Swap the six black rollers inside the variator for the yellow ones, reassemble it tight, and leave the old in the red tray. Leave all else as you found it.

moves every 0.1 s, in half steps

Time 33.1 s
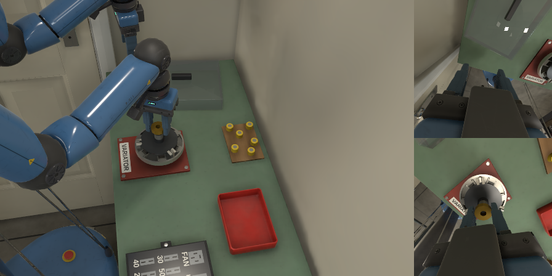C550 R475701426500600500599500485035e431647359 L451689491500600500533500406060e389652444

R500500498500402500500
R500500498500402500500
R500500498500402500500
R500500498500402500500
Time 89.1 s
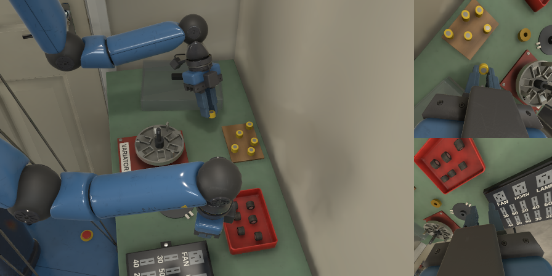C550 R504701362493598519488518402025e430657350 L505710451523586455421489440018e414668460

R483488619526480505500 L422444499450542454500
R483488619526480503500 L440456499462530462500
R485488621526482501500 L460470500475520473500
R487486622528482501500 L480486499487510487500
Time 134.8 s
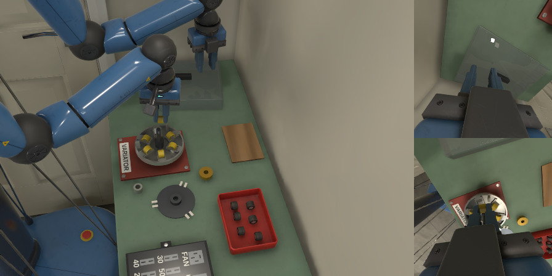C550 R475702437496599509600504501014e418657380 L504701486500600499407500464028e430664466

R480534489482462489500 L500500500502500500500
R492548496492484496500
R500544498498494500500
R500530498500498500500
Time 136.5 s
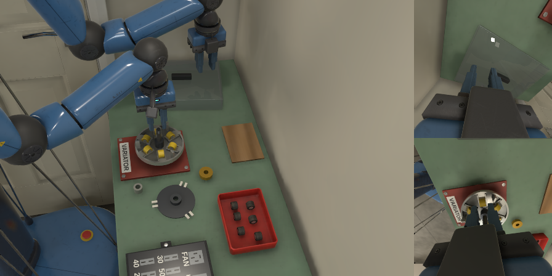C550 R473706434501600500597499525022e415658380 L504702487500600500407500464028e430664465

R521498433500442502500
R530508411500422500500
R533512399500412500500
R533512395500408500500
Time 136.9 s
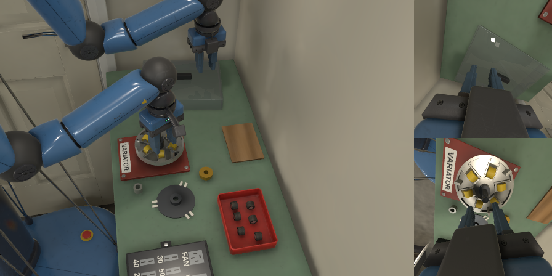C550 R479707415500600500569500572040e414661371 L504702486500600500407500464028e430664465

R533514395500408498500
R530514401498410498500
R526518419498426500500
R519526441500446500500
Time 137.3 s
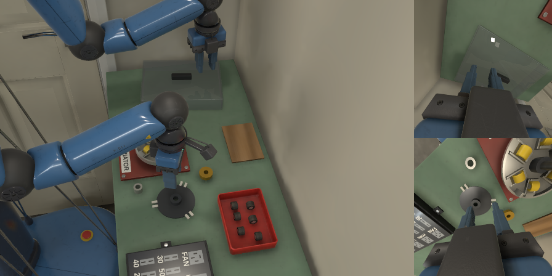C550 R486711394500600500512500599040e413663363 L504702486500600500407500464028e430664465

R509538468500470500500
R503542488498488500500
R500528498
R500508502500500498500
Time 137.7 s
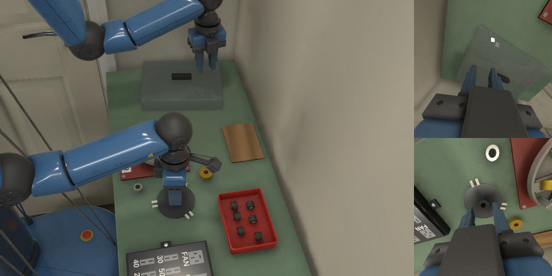C550 R487719390499600500497500600040e413664362 L504702486500600500407500464028e430664465

hold
hold
R500514498
R498528498
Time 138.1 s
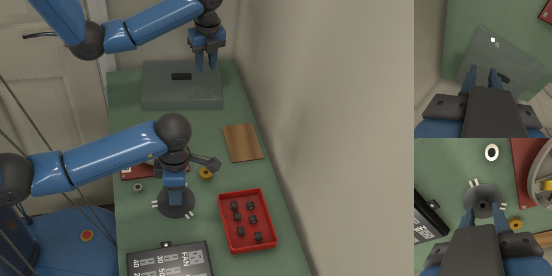C550 R487720390500600500498500600040e412664361 L504702486500600500407500464028e430664465

R498530500
R500524500500500500460
R498514500
hold
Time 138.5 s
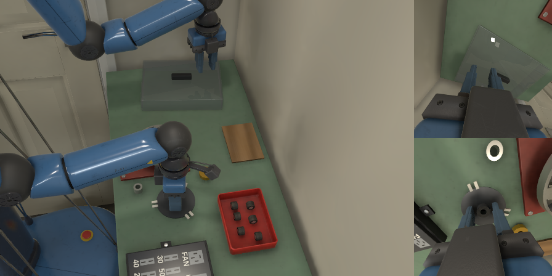C550 R487725390500600500498500600040e412664361 L504702486500600500407500464028e430664465

hold
hold
hold
R500494500
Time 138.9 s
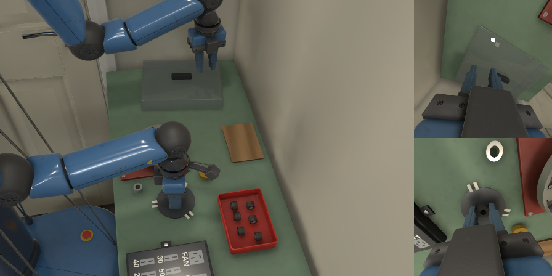C550 R487725390500600500498500600027e412664361 L504702486500600500407500464028e430664465

R500474500
R500448502
R497416512500498500500
R491400526500494500500
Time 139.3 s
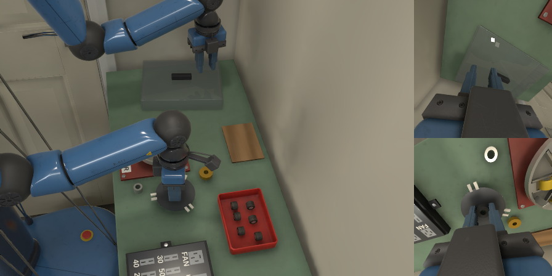C550 R487714391500600500497500600026e412664362 L504702486500600500407500464028e430664465

R479412559500486500500
R470434591500478500500
R463452606500474502500
R463462610500474502500
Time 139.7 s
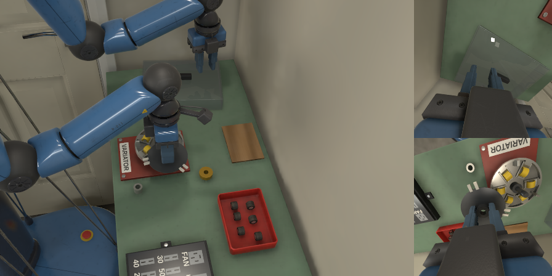C550 R481699408500600500482500598026e414662369 L504702486500600500407500464028e430664465

R466470599500478500500
R472478579500482500500
R484502547502488500500
R493522520
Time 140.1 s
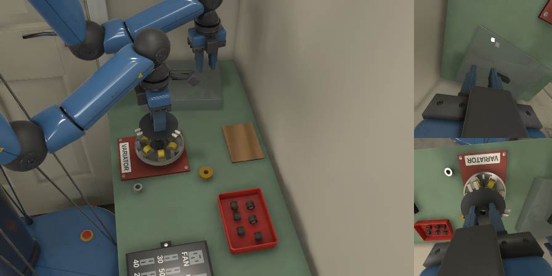C550 R475695426500600500469501595026e415659377 L504702487500600500407500464028e430664465

R498518504
R500506500500500500500
hold
hold
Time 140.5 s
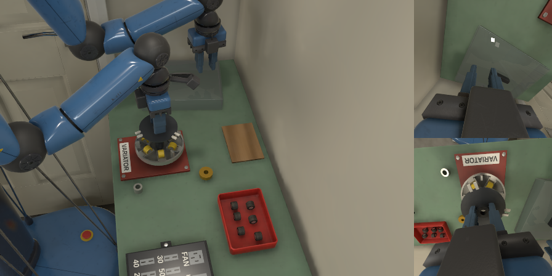C550 R475698426500600500469500595026e415659377 L504702486500600500407500464028e430664465

R498508500
R498518500
R498522500500502500500
R500520500500508500500
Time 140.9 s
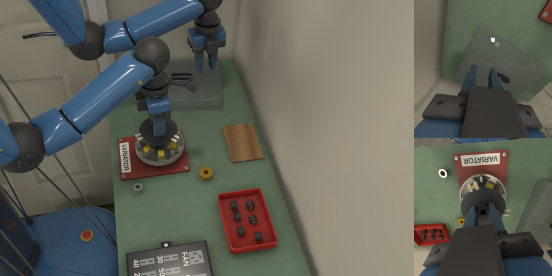C550 R475701426500600500469500595026e414660377 L504702487500600500407500464028e430664465

R500516498500530500500
R500512500500548500500
R500516500500538500500
R498520500500518500500
